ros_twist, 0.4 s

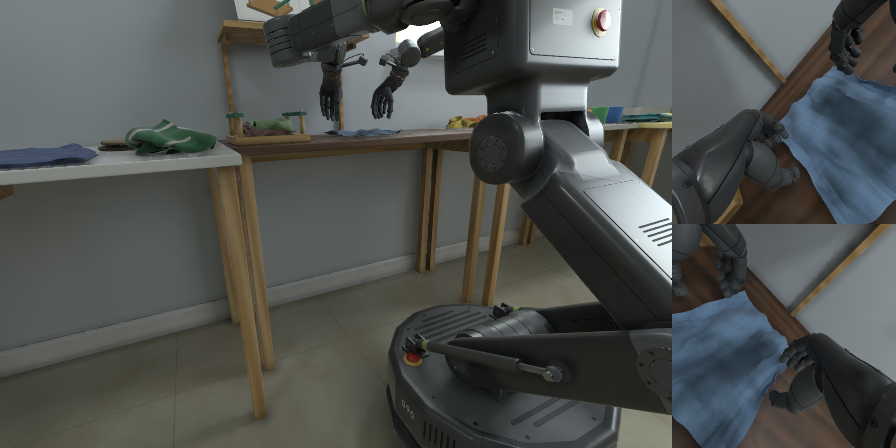R 634 -59 852, 1 0 -100, 98 22 1, 47, tips 15 16 124, 21 78 125, 4 78 125, -12 78 122, -27 80 109. L 653 126 850, -1 0 -100, -95 32 0, 47, tips 15 -16 124, 21 -78 125, 4 -78 125, -13 -78 122, -27 -80 109. Base. Camera -452 625 848, 87 -38 -32, -41 -91 -3

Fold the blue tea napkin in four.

right_twist: {linear: {x: 0.004, y: 0.016, z: -0.043}, angular: {x: 0.00, y: 0.03, z: 0.05}}
right_gripper: {position: 0.047}
right_thumb: {thumb_x: 0.000, thumb_y: 0.000, thumb_z: 0.000}
right_index: {index_x: 0.000, index_y: 0.000, index_z: 0.000}
right_middle: {middle_x: 0.000, middle_y: 0.000, middle_z: 0.000}
right_ring: {ring_x: 0.000, ring_y: 0.000, ring_z: 0.000}
right_little: {little_x: 0.000, little_y: 0.000, little_z: 0.000}
left_twist: {linear: {x: 0.004, y: -0.020, z: -0.038}, angular: {x: 0.00, y: -0.01, z: -0.12}}
left_gripper: {position: 0.048}
left_thumb: {thumb_x: 0.000, thumb_y: 0.000, thumb_z: 0.000}
left_index: {index_x: 0.000, index_y: 0.000, index_z: 0.000}
left_middle: {middle_x: 0.000, middle_y: 0.000, middle_z: 0.000}
left_ring: {ring_x: 0.000, ring_y: 0.000, ring_z: 0.000}
left_little: {little_x: 0.000, little_y: 0.000, little_z: 0.000}
cmd_vel: {linear: {x: 0.000, y: 0.000}, angular: {z: 0.000}}
